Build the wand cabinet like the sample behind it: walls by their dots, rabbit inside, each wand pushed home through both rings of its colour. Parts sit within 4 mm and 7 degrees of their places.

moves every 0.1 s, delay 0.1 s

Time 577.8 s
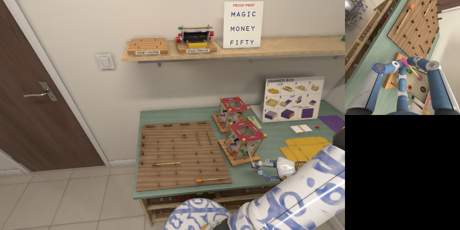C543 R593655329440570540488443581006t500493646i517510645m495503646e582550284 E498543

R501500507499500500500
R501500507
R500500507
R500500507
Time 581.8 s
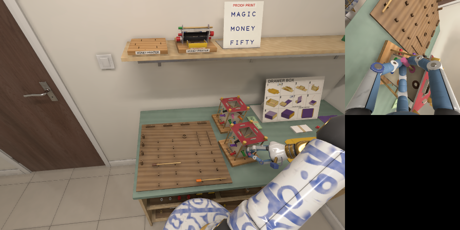C544 R595655348440570539488444582012t500490646i520511645m493505645e583554291 E498543

Rt500490501i505503501
Ri501501501
Ri498500500
R500500499501501500500i497499500
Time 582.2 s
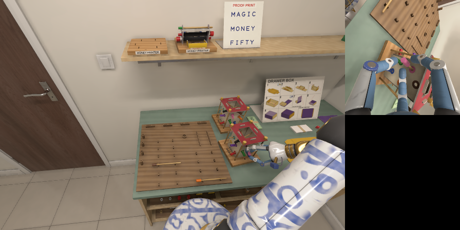C544 R595655348440570539488444582031t500479647i525514647m483510647e583554291 E498543

R499501491505504500500i497498500
R497501481509508499500i496498500
R496501477512510499500i496497500
R494501478513511499500i496498500
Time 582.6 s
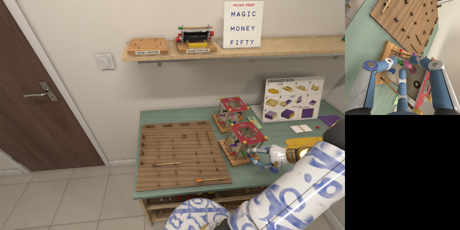C544 R594655343444566550494436577029t500479647i521512647m482510647e584551284 E498543

R490500485511510500500
R486498492509508500500
R488498500506505499500
R492498505504503499500
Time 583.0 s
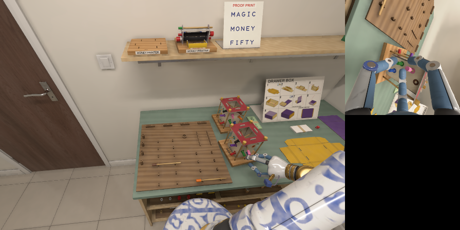C543 R590655338453557567503425566026t500479647i518511647m482510647e583548278 E498543

R495498508
R498499509501501501500
R499500509m499501500
R500500508
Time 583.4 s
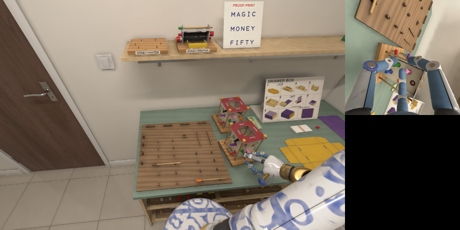C543 R588654341455555570505423564025t500479647i518511647m484508646e583548278 E498543

R500500508
R500500508m496504502
R500500508
R500500507m495505503
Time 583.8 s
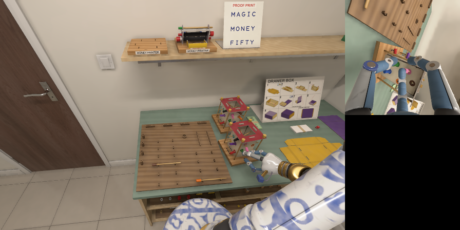C543 R588654344455555570505423564024t500479647i518511647m484508645e583549280 E498543

R501500507
R501500507m495505503
R500500505m495505502
Rm495505502
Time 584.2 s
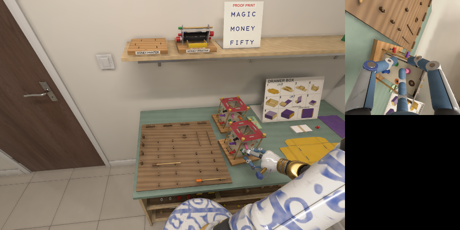C543 R588654347455555570505423564026t500479647i518511647m482509647e583549281 E498543

Rm496505502
hold
hold
Rm497504501
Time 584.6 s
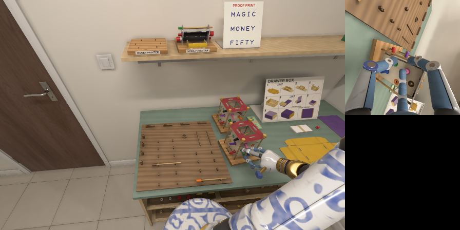C543 R588654347455555570505423564027t500479647i518511647m481511647e583549281 E498543

hold
R501500500m497503501
hold
R501500501
R501500502m498502500
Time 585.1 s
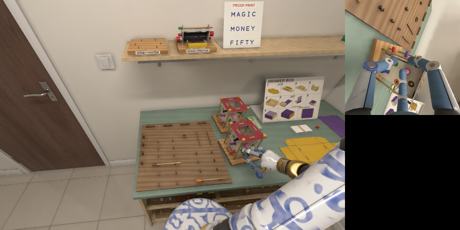C543 R589654347455555570505423564027t500479647i518511647m481512647e583549281 E498543

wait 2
Rm498502501
hold
R500500499t500496500i504502500m494504501
R499500492t500495500m492505501
R498500485497498501500i504502500
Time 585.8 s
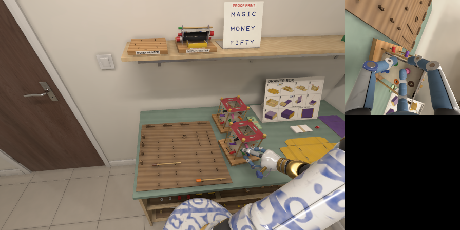C544 R589654347455555570505423564031t500477647i520512647m480513647e583549280 E498543

R493500484487493506500m495503501
R485500487475489510500m500499500
R475500490464487509500m503498499
R465500491457487504500m503497499
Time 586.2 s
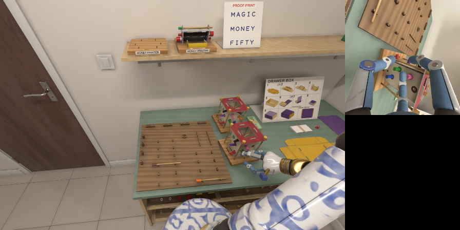C544 R584655340442565549504442581039t500474647i522513647m474515647e578548285 E498543

R460501493455489496500
R459502496458490488500m501499500
R458503498463492480500
R457504501469494473500
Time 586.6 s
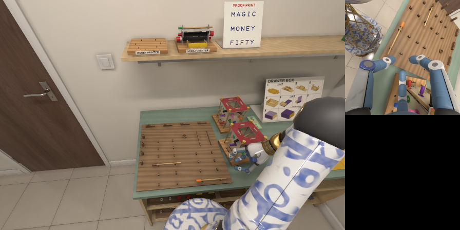C543 R567656336446584493488501599037t500474647i523513647m477513647e560545298 E498543

R458504503479495467500
R459506505487496464500
R460506506497497464500
R459507507505497465500
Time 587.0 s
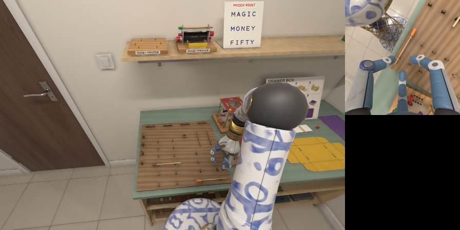C543 R550659336491594467492533594037t500474647i523513647m477513647e537542301 E498543

R460507507514498470500
R459508507520497475500
R459509508525497482500
R458510508528496489500
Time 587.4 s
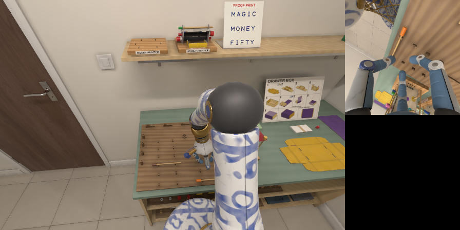C544 R534662340532594488499513599037t500474647i523513647m477513647e518540294 E498543

R459509508527495496500
R460509508524495501500e466502479
R468508506517496504500e472504484
R478505504510498504500e481503490
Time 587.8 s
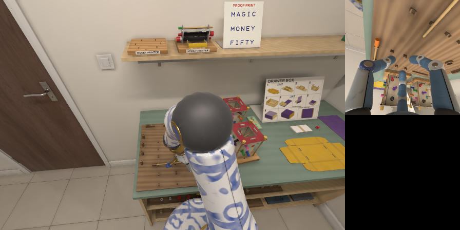C543 R517666344536590525492477597037t500474647i523513647m477513647e505541286 E498543

R490502502505499502500
hold
hold
hold
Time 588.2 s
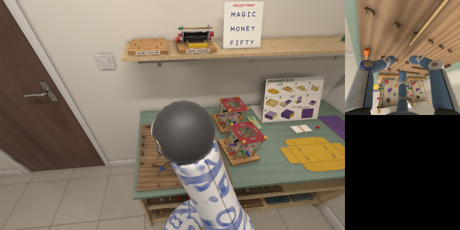C544 R513667345533589531491470595037t500474647i523513647m477513647e502542285 E498543

hold
R500500500 B499499500
B494494500
B484486500
B475478500
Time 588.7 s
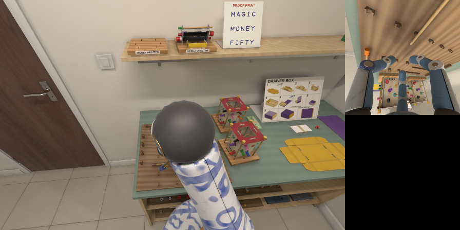C544 R513667345533589531491470595037t500474647i523513647m477513647e503542283 E498543

B470473500
B470473500
B473476500
B480483500
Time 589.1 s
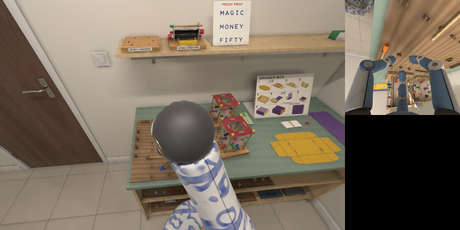C544 R513667345533589531492470595037t500474647i523513647m477513647e503542284 E498543

B491491500
hold
hold
hold
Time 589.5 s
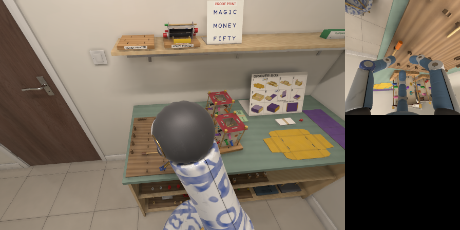C544 R513667345533589531492470595037t500474647i523513647m477513647e502542285 E498543

hold
hold
R499510500
R498517499
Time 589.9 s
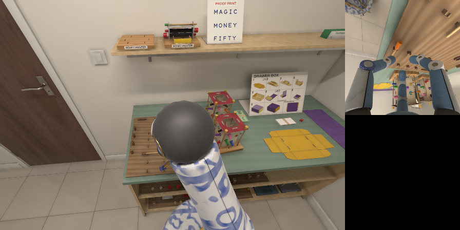C544 R513668345533589531492470595037t500474647i523513647m477513647e500543286 E498543

R498513500
hold
R500500500
hold
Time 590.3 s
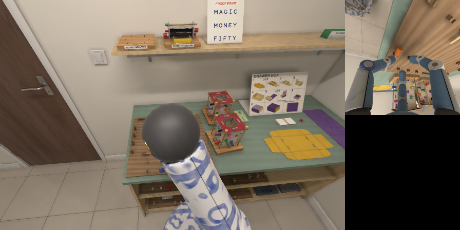C543 R512672345533589531491470595037t500474647i523513647m477513647e497545287 E498543

R500502500
R501511500
R501521500
R500521501
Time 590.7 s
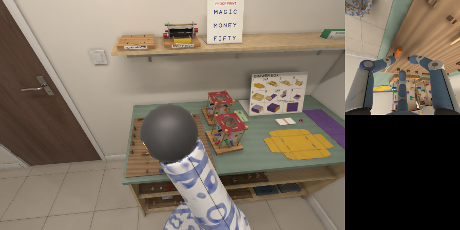C543 R512676345533589531492470595037t500474647i523513647m477513647e492548289 E498543

R499514500
R500506500
hold
hold
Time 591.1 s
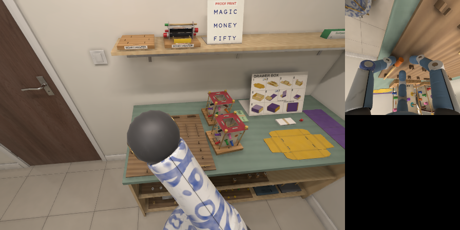C543 R512681345533589531492470595036t500475646i523513647m477513647e489551291 E498543

Rt500503501i496498500m504498500
hold
Rt500504501i496497500m505498500
Rt500499500i496497500m505497500
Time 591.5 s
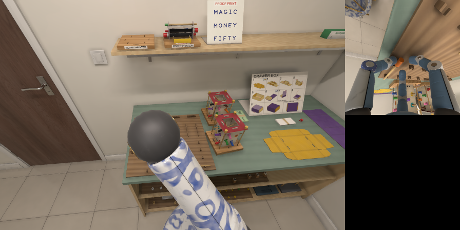C543 R512681345533589531491471595029t500478646i520512647m480512647e489551291 E498543

Ri496497500m504497500
Ri495498500m505497500
Ri495498500m505497500
Ri495498500m505497500
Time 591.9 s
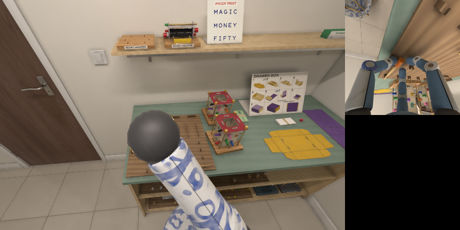C543 R512681345533589531492470595022t500478646i515509647m485508647e489552291 E498543

Ri495497500m505497500
Ri495497500m505497500
Ri495497500m505497500
Ri495497500m505497500
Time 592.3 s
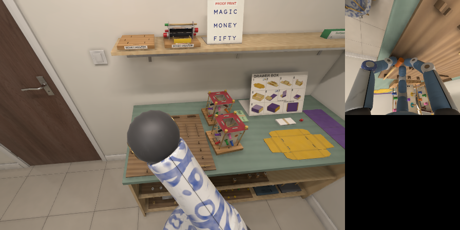C543 R512681345533589531492470595013t500478646i509506647m491505647e489552290 E498543

Ri495497500m505497500
Ri499499498m502499498
Ri499499498
Rm501500498
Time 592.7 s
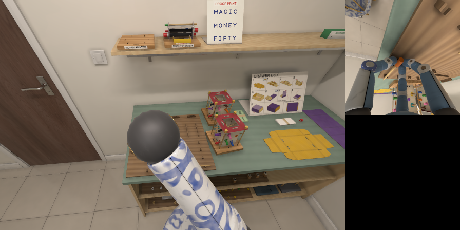C543 R512681345533589531492470595009t500478646i507504647m493503647e489552290 E498543

hold
hold
R500500500t500503499i495497497m505497497
Rt500507498i490494494m511494494
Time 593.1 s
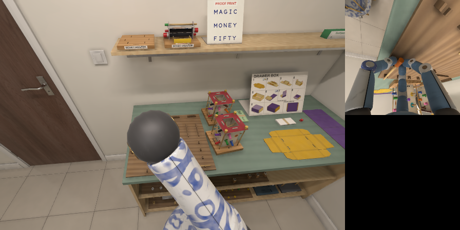C543 R512681345533589531492470595009t500478646i507504646m493503646e489552290 E498543

Rt500512495i484491489m516491489
R500498500500501500500t500508497i489494493m511495493
R501491501500504501500m511495494
R504484502501510503500
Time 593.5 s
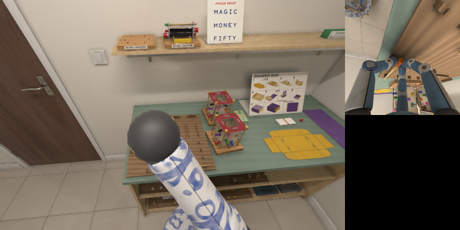C544 R513679345533589530494470595006t500479646i506503646m495502645e491550290 E498543

R511481504502521506500
R520481505503532509500
R528482506504539511500
R532484504504540511500
